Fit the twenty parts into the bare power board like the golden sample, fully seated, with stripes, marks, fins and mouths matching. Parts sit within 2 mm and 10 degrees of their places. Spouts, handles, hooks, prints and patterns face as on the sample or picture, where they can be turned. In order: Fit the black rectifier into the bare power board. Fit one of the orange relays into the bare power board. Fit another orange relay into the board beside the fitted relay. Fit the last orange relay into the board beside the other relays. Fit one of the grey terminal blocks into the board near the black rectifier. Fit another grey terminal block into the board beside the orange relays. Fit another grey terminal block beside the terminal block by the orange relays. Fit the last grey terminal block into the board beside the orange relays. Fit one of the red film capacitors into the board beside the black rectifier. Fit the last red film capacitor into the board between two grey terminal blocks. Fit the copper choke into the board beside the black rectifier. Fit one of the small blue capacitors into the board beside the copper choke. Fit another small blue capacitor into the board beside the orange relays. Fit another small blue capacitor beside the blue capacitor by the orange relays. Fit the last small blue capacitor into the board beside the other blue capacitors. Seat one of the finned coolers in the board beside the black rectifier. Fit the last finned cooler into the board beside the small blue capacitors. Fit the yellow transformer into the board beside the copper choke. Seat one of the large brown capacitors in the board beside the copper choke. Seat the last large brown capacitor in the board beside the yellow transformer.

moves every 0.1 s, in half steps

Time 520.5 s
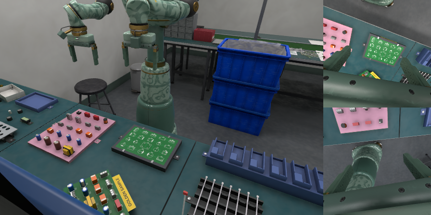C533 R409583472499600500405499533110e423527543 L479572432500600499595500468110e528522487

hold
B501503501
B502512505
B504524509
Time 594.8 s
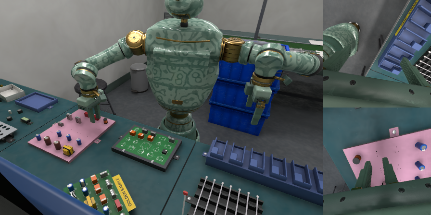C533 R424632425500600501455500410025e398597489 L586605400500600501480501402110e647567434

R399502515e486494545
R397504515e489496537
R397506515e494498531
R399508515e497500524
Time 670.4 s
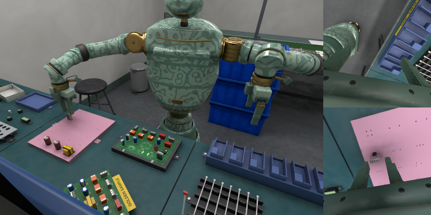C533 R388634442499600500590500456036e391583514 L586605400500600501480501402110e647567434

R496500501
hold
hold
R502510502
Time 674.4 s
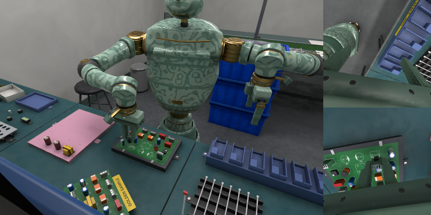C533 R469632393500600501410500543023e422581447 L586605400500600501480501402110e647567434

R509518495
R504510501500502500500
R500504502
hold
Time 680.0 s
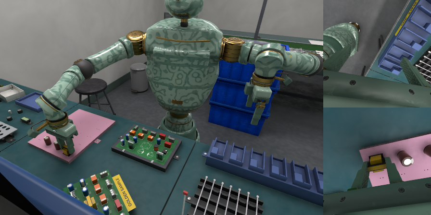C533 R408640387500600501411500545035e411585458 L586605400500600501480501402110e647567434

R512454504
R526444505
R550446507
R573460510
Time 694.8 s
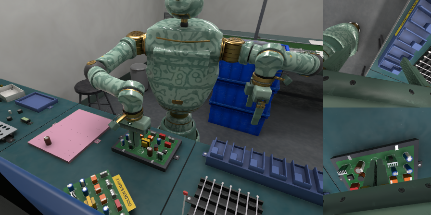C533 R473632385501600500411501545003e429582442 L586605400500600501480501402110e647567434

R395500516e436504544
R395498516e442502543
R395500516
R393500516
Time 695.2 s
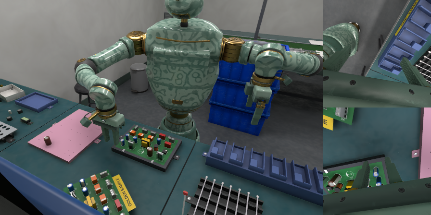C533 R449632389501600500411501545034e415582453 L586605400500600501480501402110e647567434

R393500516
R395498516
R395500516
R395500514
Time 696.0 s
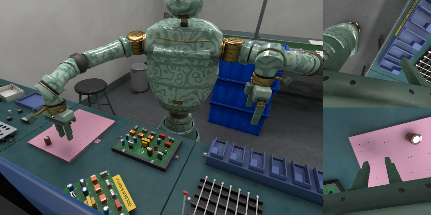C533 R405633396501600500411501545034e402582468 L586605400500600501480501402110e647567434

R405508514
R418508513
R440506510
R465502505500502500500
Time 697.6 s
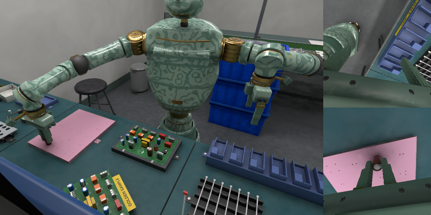C533 R383640400500600500411500545021e402584469 L586605400500600501480501402110e647567434

hold
R500496500
R500486500
R502470500500498500500
R508454501500490500500
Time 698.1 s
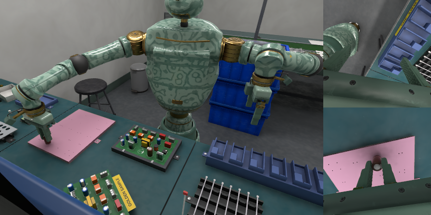C533 R383637399500600500410500544021e402583469 L586605400500600501480501402110e647567434

R520444499500480500500
R541448497500464500500
R559460496500448500500
R571478493500434500500
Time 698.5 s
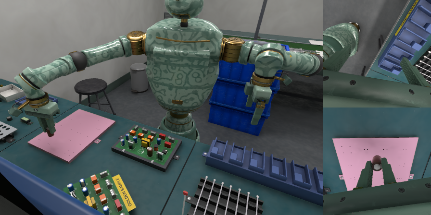C533 R391627399499600499402500519021e401580470 L586605400500600501480501402110e647567434

R580492490500426500500
R584500491500422500500
R584500491500422498500
R584500493502422498500
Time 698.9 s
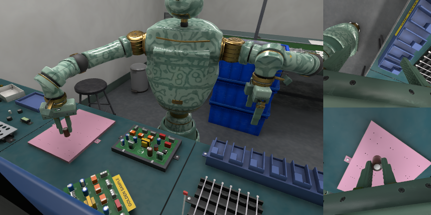C533 R409626396500600499408500461021e403582467 L586605400500600501480501402110e647567434

R584500493502424500500
R584500491500424500500
R584498491500424500500
R582498493500424500500
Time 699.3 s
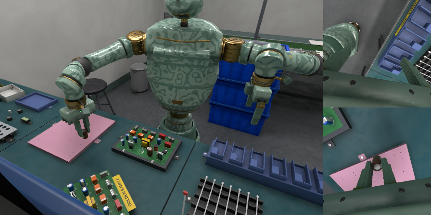C533 R427626394500600500445500417021e408585462 L586605400500600501480501402110e647567434

R582500493500424500500
R584500491500424498500e539522467
R584498491500424498500e543522465
R582498493500424500500e543518465
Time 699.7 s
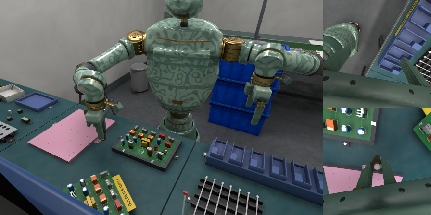C533 R446626392501600501500501400021e416589454 L586605400500600501480501402110e647567434

R582500493500424500500e547516466
R584500493500424500500e551516466
R584500493498424500500e553514469
R582506493498424500500e550508470
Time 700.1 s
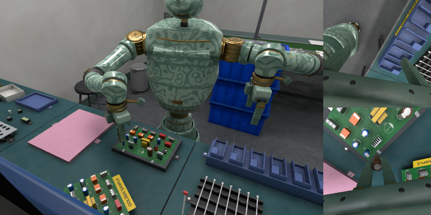C533 R464626390500600501556501417021e426592447 L586605400500600501480501402110e647567434

R576514492500428500500
R564524492500442500500
R547528494498456500500
R526524499498474500500
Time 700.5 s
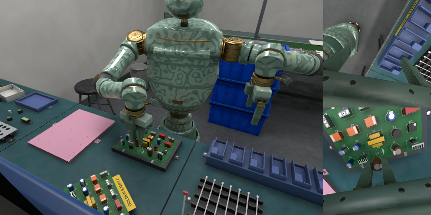C533 R478631388500600501587501450021e437596443 L586605400500600501480501402110e647567434

R512518502498488500500
R504510501
R500502500500500500500
hold
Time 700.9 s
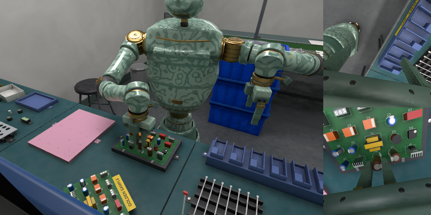C533 R480634388500600500589500455021e439599443 L586605400500600501480501402110e647567434

hold
R500510502
R500518502
R500516502
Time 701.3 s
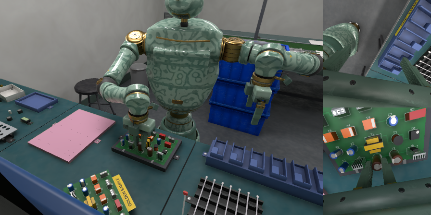C533 R479636388500600500589500455021e439600444 L586605400500600501480501402110e647567434

R500512500500498500500
R500514500
R500514502
R500510502
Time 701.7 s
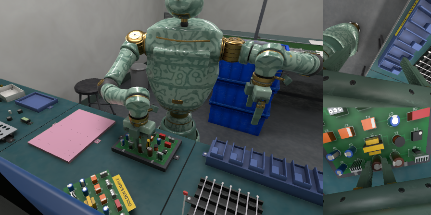C533 R479639388500600500590500456021e440602444 L586605400500600500480500402110e647567434

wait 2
R500504502
R500502502500502500510
R500500502500500500507
R500496500500500500500
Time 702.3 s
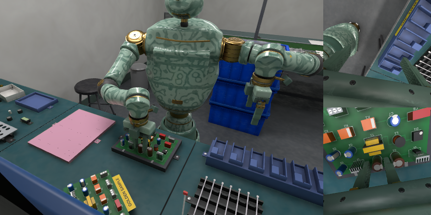C533 R479639388500600501590501456028e440602445 L586605400500600501480501402110e647567434

R500482500
R500472500
R500472502
R500478502
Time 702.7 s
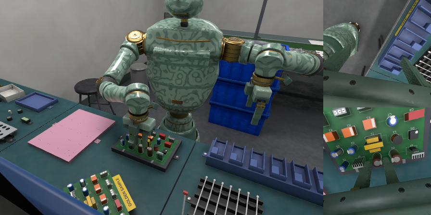C533 R480634388500600501590501456028e439599443 L586605400500600501480501402110e647567434

hold
hold
hold
R500498500500500500479
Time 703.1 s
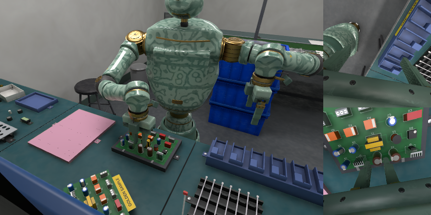C533 R479633388500600501590501455028e439598443 L586605400500600501480501402110e647567434

hold
hold
hold
R500502502
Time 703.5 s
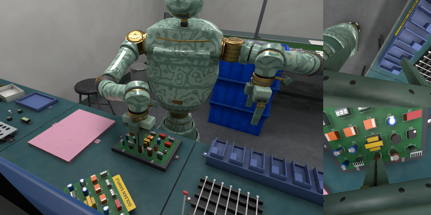C533 R479633388500600501590501455003e439598443 L586605400500600501480501402110e647567434

R500510502
R500516502
R500516500
R500520502e509520505
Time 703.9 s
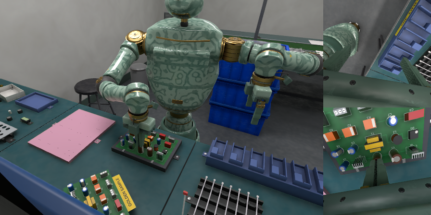C533 R479635388500600500590500456003e439599443 L586605401500600500480500402110e647567434

R500528502
R500532502
hold
hold
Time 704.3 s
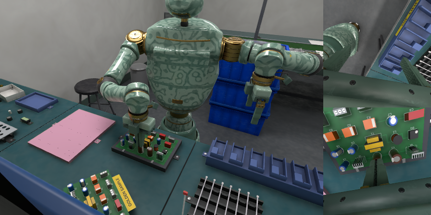C533 R479635388500600500590500456003e440600444 L586605401500600500480500402110e647567434

R500518502
R500502502
R500488502
R502472502
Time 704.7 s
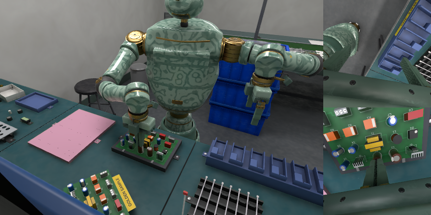C533 R479634388500600501590501455003e439599443 L586605400500600501480501402110e647567434

R501450504e481450487
R501434506
R504426519
R508424533
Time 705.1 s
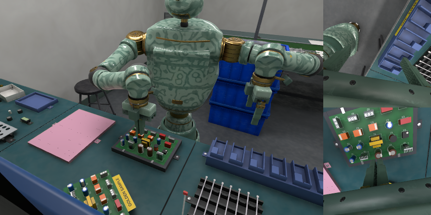C533 R480619391500600500589500455003e434587441 L586605400500600501480501402110e647567434

R511430552
R513442566e465432507
R517462573
R518482575502500500540
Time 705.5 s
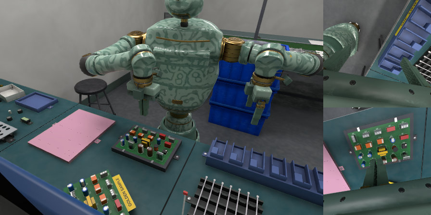C533 R484608405500600500589500455006e427574442 L586605400500600501480501402110e647567434

R518494575502500500540
R517496573502500500540
R515498567502500500537
R514498558
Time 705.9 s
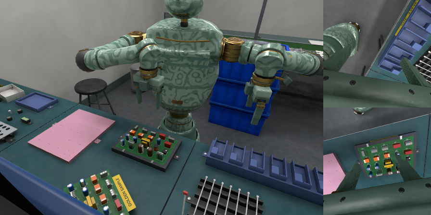C533 R487607419499600500589501455080e423570444 L586605400500600501480501402110e647567434

R511500542
R506500527
hold
hold
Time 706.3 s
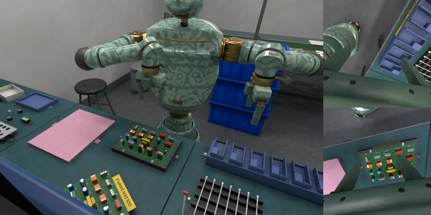C533 R489607424499600501589501455080e422568445 L586605400500600501480501402110e647567434

hold
hold
hold
hold
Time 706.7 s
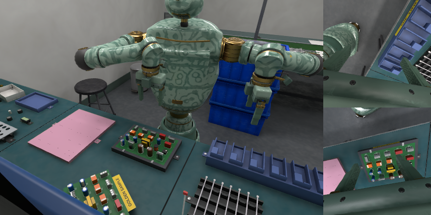C533 R489607424499600501589501455080e422568445 L586605400500600501480501402110e647567434

hold
hold
hold
hold
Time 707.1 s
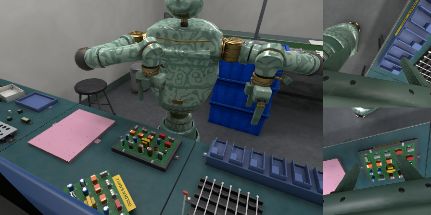C533 R489608424499600501589501455080e423568445 L586605400500600501480501402110e647567434

done
